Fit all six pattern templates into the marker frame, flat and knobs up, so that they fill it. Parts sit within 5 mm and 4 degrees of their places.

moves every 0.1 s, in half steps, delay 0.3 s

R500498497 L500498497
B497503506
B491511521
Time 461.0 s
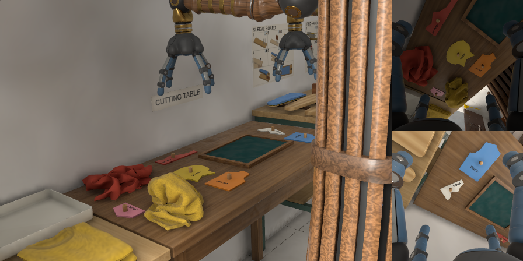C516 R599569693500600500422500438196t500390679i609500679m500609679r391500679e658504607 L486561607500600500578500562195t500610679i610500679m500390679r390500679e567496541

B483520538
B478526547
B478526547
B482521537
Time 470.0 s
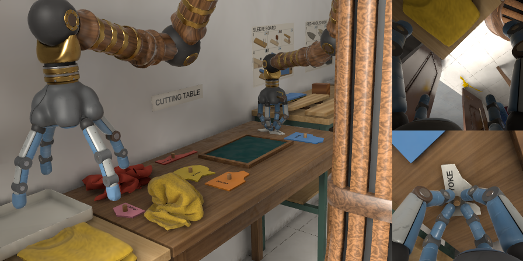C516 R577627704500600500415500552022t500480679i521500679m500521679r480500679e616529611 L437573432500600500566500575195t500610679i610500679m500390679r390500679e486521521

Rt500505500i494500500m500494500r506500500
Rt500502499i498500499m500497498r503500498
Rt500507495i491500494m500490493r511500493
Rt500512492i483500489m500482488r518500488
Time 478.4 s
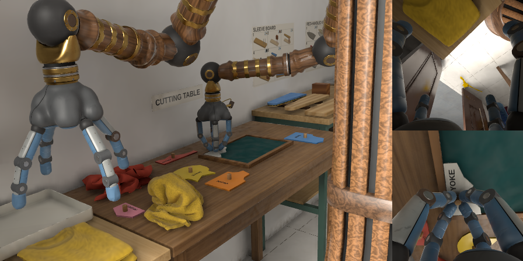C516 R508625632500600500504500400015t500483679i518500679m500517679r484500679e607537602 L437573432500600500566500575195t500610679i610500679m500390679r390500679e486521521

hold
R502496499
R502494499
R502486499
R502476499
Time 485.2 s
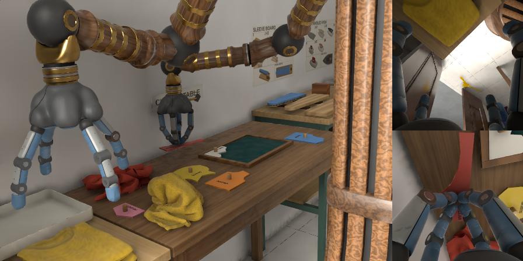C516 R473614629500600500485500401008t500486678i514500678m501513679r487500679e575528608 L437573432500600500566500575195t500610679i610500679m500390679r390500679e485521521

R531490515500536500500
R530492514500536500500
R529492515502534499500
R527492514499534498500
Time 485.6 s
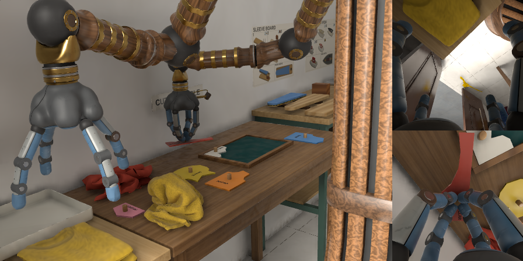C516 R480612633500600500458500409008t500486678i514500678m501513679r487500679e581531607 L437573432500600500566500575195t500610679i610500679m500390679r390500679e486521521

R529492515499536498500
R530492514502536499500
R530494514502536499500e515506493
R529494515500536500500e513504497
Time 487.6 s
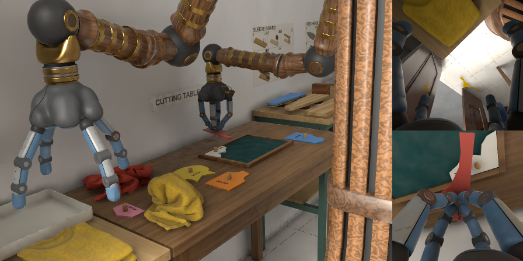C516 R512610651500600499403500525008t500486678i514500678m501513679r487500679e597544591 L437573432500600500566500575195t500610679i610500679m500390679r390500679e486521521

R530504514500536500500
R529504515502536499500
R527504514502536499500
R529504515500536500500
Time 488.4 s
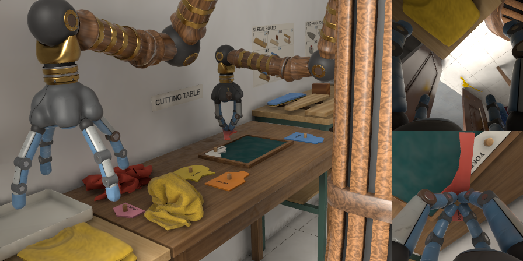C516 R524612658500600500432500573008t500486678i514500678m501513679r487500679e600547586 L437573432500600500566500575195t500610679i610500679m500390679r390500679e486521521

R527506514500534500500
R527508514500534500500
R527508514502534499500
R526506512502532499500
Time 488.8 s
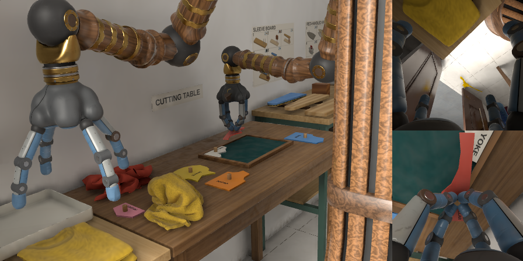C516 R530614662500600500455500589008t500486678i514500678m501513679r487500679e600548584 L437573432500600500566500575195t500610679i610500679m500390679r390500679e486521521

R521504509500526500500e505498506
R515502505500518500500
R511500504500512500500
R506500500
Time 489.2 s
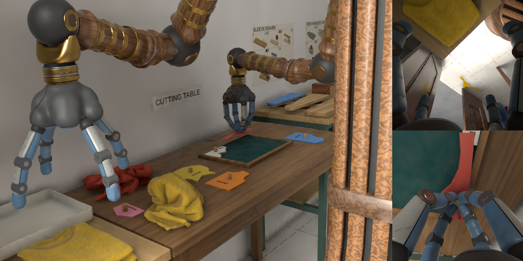C516 R536616665500600500476500597008t500486678i514500678m501513679r487500679e600548583 L437573432500600500566500575195t500610679i610500679m500390679r390500679e486521521

hold
hold
hold
R500510497498502501500
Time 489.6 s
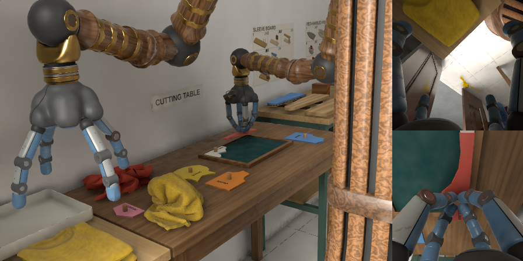C516 R539616666500600499489501599008t500486678i514500678m501513679r487500679e601548583 L437573432500600500566500575195t500610679i610500679m500390679r390500679e486521521

R502524499495502504500
R502524499497500505500
R500518500498498504500
R502512499
R502508499498500501500
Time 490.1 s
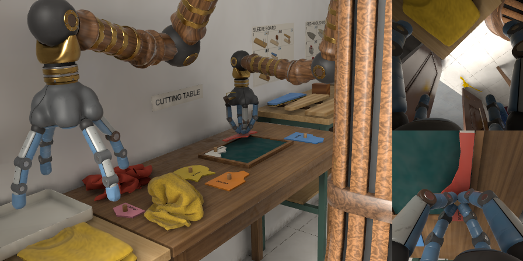C516 R539620666499600498490502599008t500486678i514500678m501513679r487500679e601548583 L437573432500600500566500575195t500610679i610500679m500390679r390500679e486521521

R500506497
R500502500t501513492m498480487r521498486
R501500504
R501498507
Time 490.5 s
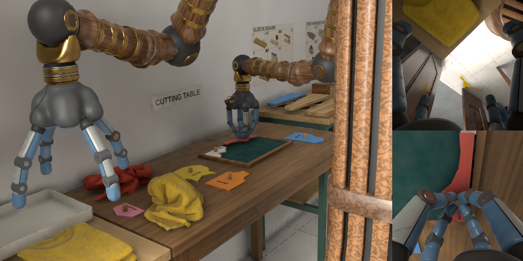C516 R539623667497600496489503599008t500486678i514500678m501513679r487500679e601548584 L437573432500600500566500575195t500610679i610500679m500390679r390500679e486521521

R500500503503500497500
R499502498506500495500
R499500496507500496500
R499498496506502498500
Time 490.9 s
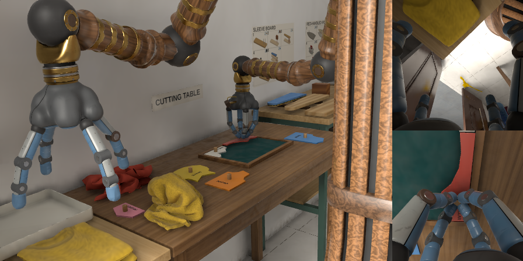C516 R539624668497600496489504599008t500485678i514500678m500513678r487499679e601547585 L437573432500600500566500575195t500610679i610500679m500390679r390500679e486521521

R500498497502502499500
hold
hold
hold
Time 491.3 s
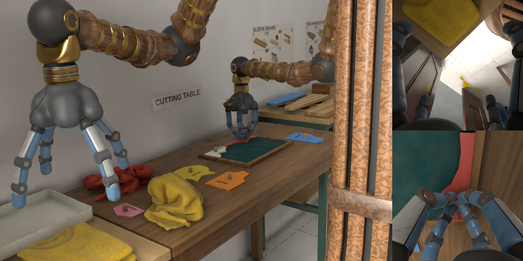C516 R538625668500600500490500600008t500485678i514500678m500513678r487499679e600548583 L437573432500600500566500575195t500610679i610500679m500390679r390500679e486521521

Rt500507497i490501495m499490495r511499494
Rt500501500i499500500m500499500r501500500
Rt500499500i501500500m500501500r499500500
Rt500499499i501500499m500501499r499500499
Rt500498499i502500499m500502499r498500499
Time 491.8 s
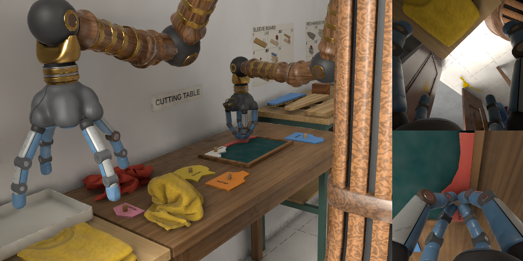C516 R538625668500600500490500600009t500485679i514500679m500513679r486499679e600548584 L437573432500600500566500575195t500610679i610500679m500390679r390500679e486521521

Rt500497499i502500499m500502499r498500499
Rt500491500i509500500m500510500r490500500
Rm500510500
hold
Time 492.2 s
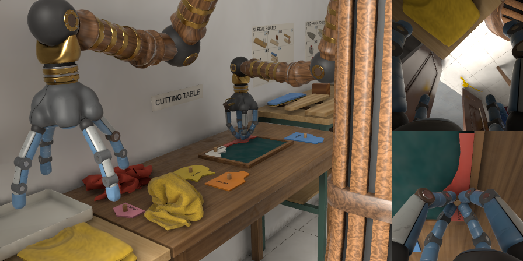C516 R538625668500600500490500600014t500483678i517500678m500516679r484500679e600548584 L437573432500600500566500575195t500610679i610500679m500390679r390500679e486521521

hold
Re503496510
Re510492515
hold
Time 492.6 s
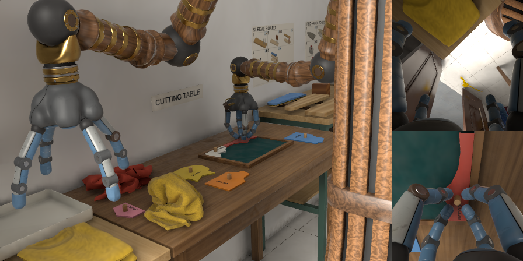C516 R538625668500600500490500600031t500474678i525500678m500525678r475500679e600548584 L437573432500600500566500575195t500610679i610500679m500390679r390500679e486521521

Re511492517
hold
hold
R500492497
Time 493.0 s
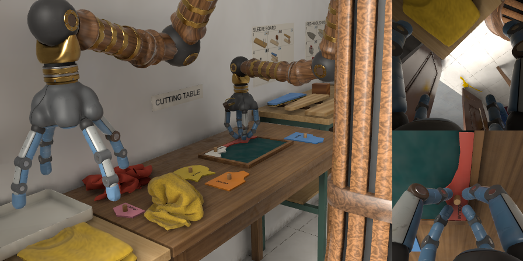C516 R538625668500600500490500600032t500474679i525500679m500526678r474500679e602547585 L437573432500600500566500575195t500610679i610500679m500390679r390500679e486520521

R500482497e505496509
R500472497
R502460499
R499454490
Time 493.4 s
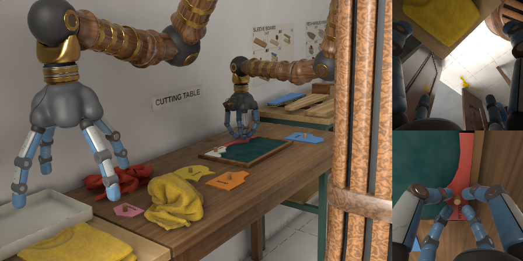C516 R538624668500600500490500600032t500474679i525500679m500526678r474500679e603547586 L437573432500600500566500575195t500610679i610500679m500390679r390500679e486520521

R495454473
R490460451500498500500
R483476425
R479488408
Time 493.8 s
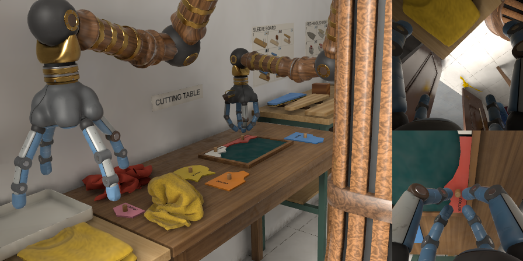C516 R538615666499600500490500600032t500474679i525500679m500526678r474500679e605547586 L437573432500600500566500575195t500610679i610500679m500390679r390500679e486521521

R478494400499498498500
R478496398
R478496400
R478496400
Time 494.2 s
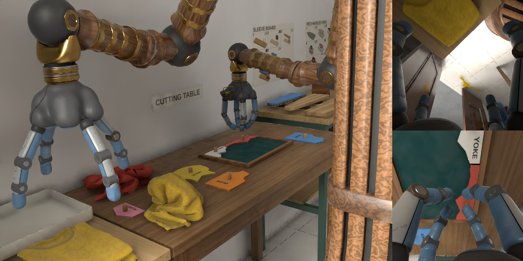C516 R534610650499600500489499599032t500474679i525500679m500526678r474500679e603552573 L437573432500600500566500575195t500610679i610500679m500390679r390500679e486521521

R478498400499498498500
R478498400
R479498402
R479502402500498497500e473498407
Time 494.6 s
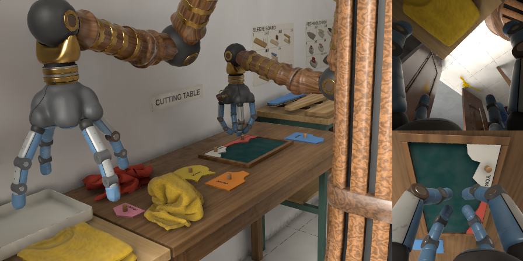C516 R530609631499600500489500599032t500474679i525500679m500526678r474500679e599557554 L437573432500600500566500575195t500610679i610500679m500390679r390500679e486521521

R479504402
R479506405500498500500
R479508405
R479508405
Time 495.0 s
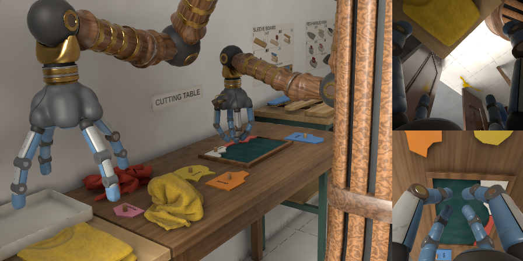C516 R525609606500600500487500599032t500474679i525500679m500526678r474500679e593558532 L437573432500600500566500575195t500610679i610500679m500390679r390500679e486520521

R481510403
R483508409e498482430
R485506421499498498500e500482442
R487506435
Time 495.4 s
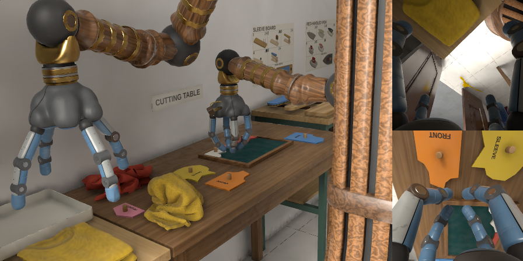C516 R520611587499600500486500599032t500474679i525500679m500526678r474500679e590554511 L436573431500600500566500575195t500610679i610500679m500390679r390500679e486520521

R492504457
R495502473
R501500489
R503500497
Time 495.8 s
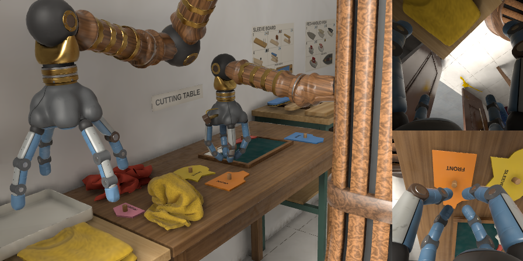C516 R516613568500600500485500599032t500474679i525500679m500526678r474500679e591550497 L436573431500600500566500575195t500610679i610500679m500390679r390500679e486520521

hold
hold
hold
hold
R504500502
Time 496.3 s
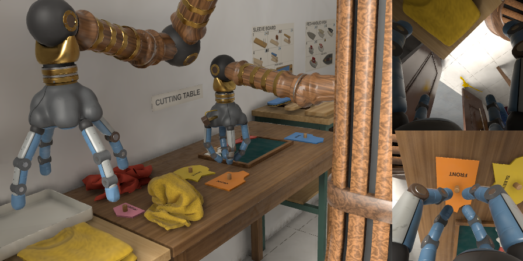C516 R516613566500600500485500599032t500474679i525500679m500526678r474500679e592549495 L436573431500600500566500575195t500610679i610500679m500390679r390500679e486520521

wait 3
Re508506509
Re517510520
hold
hold
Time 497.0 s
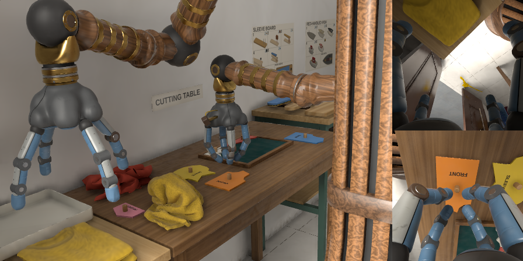C516 R516613566500600500485500599032t500474679i525500679m500526678r474500679e592549495 L436573431500600500566500575195t500610679i610500679m500390679r390500679e486520521

hold
hold
R502514499499500498500
R503530500497500497500
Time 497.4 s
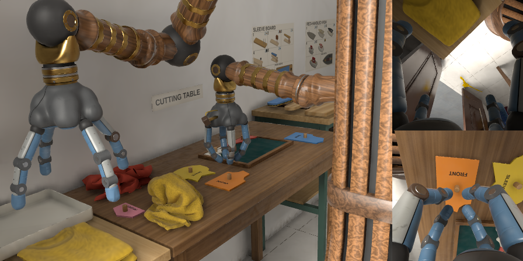C516 R516613566500600500485500599032t500474679i525500679m500526678r474500679e594551498 L436573432500600500566500575195t500610679i610500679m500390679r390500679e486520521

R503538500495500497500
R503540500495500497500
R503538500
R503532500
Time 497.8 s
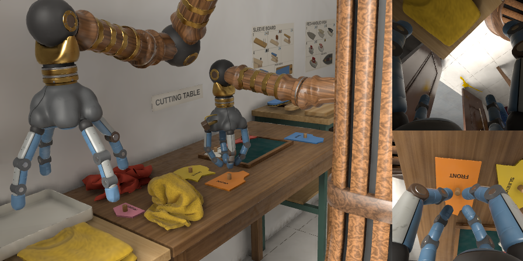C516 R516617566502600499485502599032t500474679i525500679m500526678r474500679e593551499 L436573431500600500566500575195t500610679i610500679m500390679r390500679e486520521

R503522500
R503512500
hold
hold
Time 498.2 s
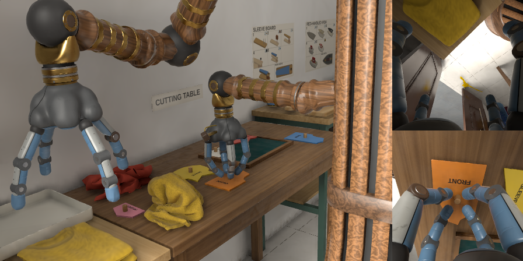C516 R516626566503600496485504599032t500474679i525500679m500526678r474500679e593552501 L436573432500600500566500575195t500610679i610500679m500390679r390500679e486520521

Rt500502500i498500500m500498500r503500500
Rt500504500i496500500m500496500r505500500
Rt500504500i496500500
Rt500504500i495500500m500496500r506500500
Rt500504500i495500500m500496500r505500500
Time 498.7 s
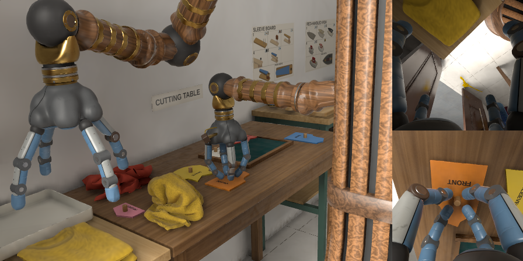C516 R516627566503600496485504599031t500475679i524500679m500525678r475500679e593552501 L436573431500600500566500575195t500610679i610500679m500390679r390500679e486520521

Rt500504500i495500500m500496500r506500500
Rt500504500i495500500m500495500r506500499
Rt500504500i495500500m500495500r506500499
Rt500504500i495500500m500495500r506500500
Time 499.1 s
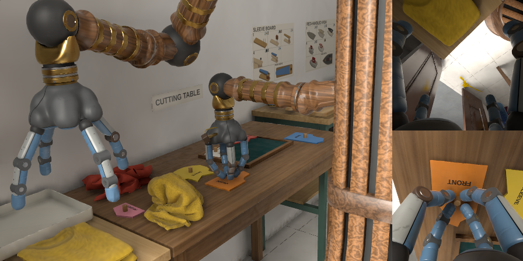C516 R516627566503600496485504599021t500480679i519500679m500520679r481500679e593552501 L436573431500600500566500575195t500610679i610500679m500390679r390500679e486520521

Rt500504500i499500499m500495500r500500499
Rt500501499i497500498m500498499r503500498
Rt500505497i489500494m500491495r511500494
Rt500510493i481500489m500484489r519500489
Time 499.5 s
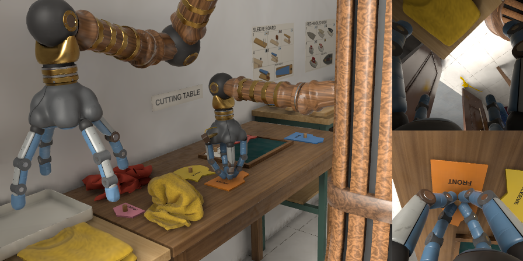C516 R516627566503600496485504599012t500485679i515500680m500516679r485500680e593552501 L436573431500600500566500575195t500610679i610500679m500390679r390500679e486520521

Rt500514492i478501487m500480487r522501487
Rt500513492
hold
Rt500512493r521500487
R503490500
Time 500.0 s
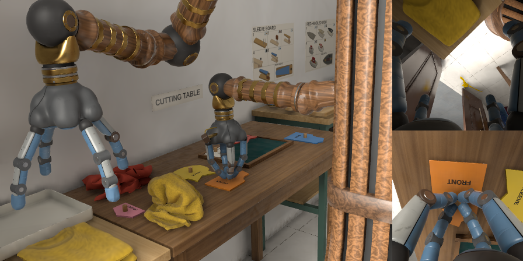C516 R516627566503600496485504599009t500486678i514499679m501514678r487500679e593552501 L436573431500600500566500575195t500610679i610500679m500390679r390500679e486520521

R503480500
R502466499
R502456499
R503460500
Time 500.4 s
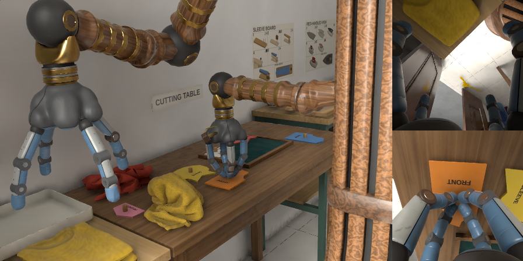C516 R516625566503600496485504599008t500486678i514499679m501514678r487500679e593552501 L436573431500600500566500575195t500610679i610500679m500390679r390500679e486520521

R503472500
R503486500
hold
hold
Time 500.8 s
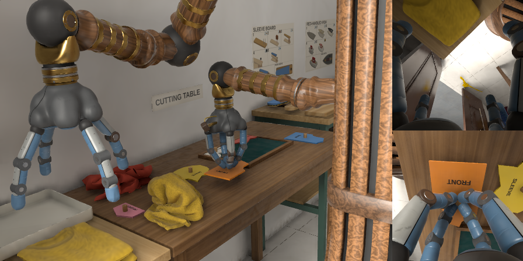C516 R516618566503600497485504599008t500486678i514499679m501514678r487500679e593552501 L436573431500600500566500575195t500610679i610500679m500390679r390500679e486520521

hold
R505496506500494500500
R506494513500486500500
R508492522498478501500
R509490529498474501500
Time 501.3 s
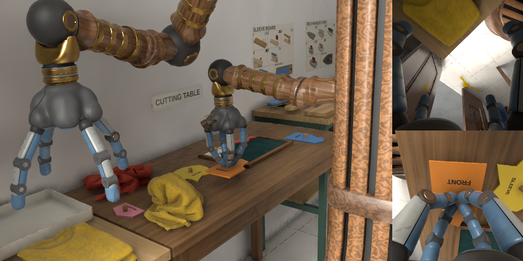C516 R516616566503600496485504599008t500486678i514499679m501514678r487500679e593552501 L436573431500600500566500575195t500610679i610500679m500390679r390500679e486520521

R509488535500470500500
R511488538500466500500
R514490538500464500500
R512490539500466500500
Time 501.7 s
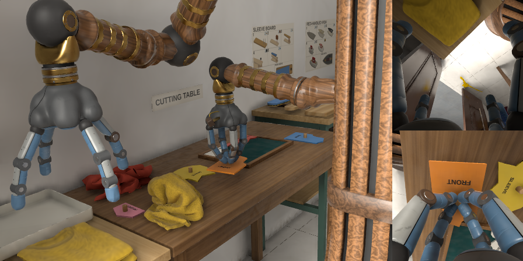C516 R517615571503600496470504595008t500486678i514499679m501514678r487500679e595554506 L436573431500600500566500575195t500610679i610500679m500390679r390500679e486520521

R512492539500466500500
R512492539500464500500
R512494539500466500500
R512496539500466500500
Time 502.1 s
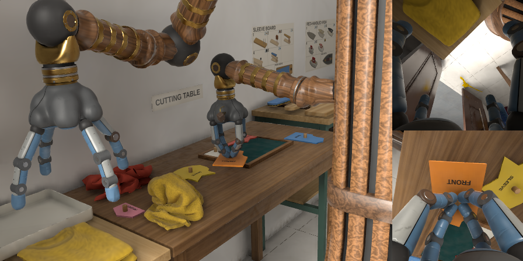C516 R519613578504600498449504586008t500486678i514499679m501514678r487500679e596556515 L436573432500600500566500575195t500610679i610500679m500390679r390500679e486520521

R512498539500466500500
R512498539500466500500
R511500541500464500500m499482489r521499487
R511502541500464500500
